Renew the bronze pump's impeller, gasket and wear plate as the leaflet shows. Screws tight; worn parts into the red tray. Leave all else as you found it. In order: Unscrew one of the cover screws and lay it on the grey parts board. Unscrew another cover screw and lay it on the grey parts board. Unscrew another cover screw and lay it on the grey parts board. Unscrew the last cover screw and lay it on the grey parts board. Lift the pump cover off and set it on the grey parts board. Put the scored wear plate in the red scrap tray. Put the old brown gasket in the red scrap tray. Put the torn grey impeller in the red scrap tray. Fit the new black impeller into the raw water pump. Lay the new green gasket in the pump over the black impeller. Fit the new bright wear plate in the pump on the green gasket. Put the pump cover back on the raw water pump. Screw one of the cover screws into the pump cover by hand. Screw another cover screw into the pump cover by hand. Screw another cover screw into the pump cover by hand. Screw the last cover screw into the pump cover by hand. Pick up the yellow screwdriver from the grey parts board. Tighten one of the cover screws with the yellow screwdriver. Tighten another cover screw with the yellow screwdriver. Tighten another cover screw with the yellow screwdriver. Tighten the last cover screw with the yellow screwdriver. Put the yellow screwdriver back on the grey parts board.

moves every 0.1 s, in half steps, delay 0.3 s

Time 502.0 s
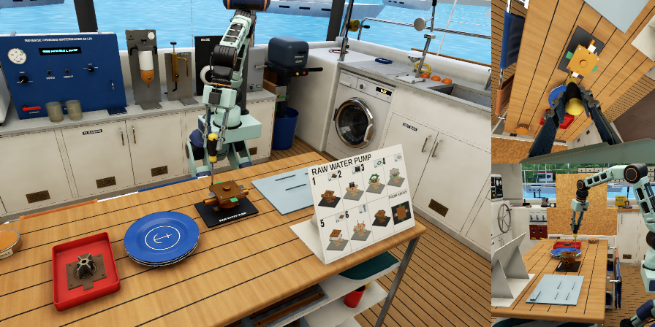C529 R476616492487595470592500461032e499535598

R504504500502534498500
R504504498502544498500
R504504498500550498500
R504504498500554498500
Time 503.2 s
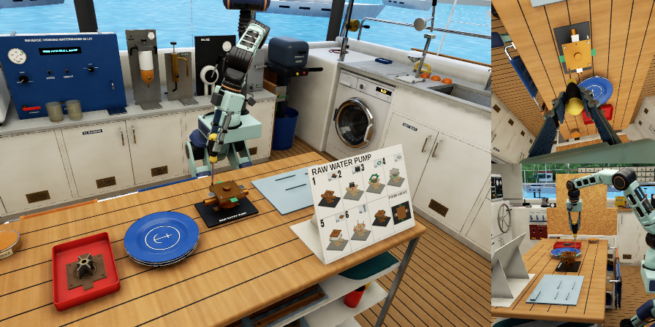C529 R477616492473595483552500415032e511542590

R500500500500486498500
R500484500502486500500
R502464498502486500500
R510464497500466500500
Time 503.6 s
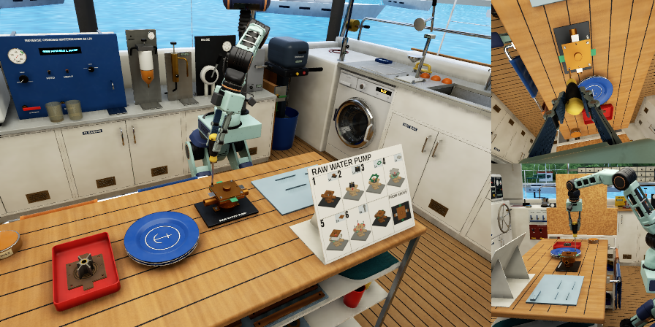C529 R476616492473595482554499416032e510541591

R516480495500438500500
R522492495500420500500
R526496492500412498500
R526498492500412498500
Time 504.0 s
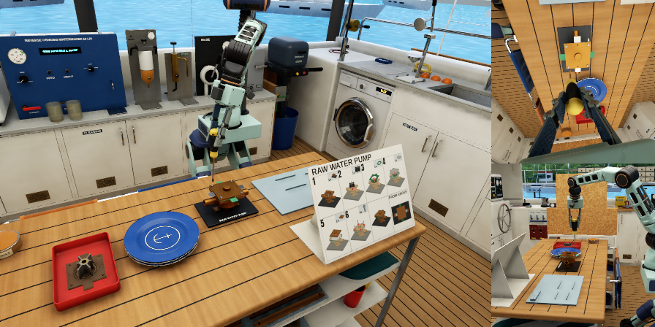C529 R478611491478595477571500429032e505538595

R523500490500410500500
R523500490500410500500
R523498490500410500500
R525498490498410500500
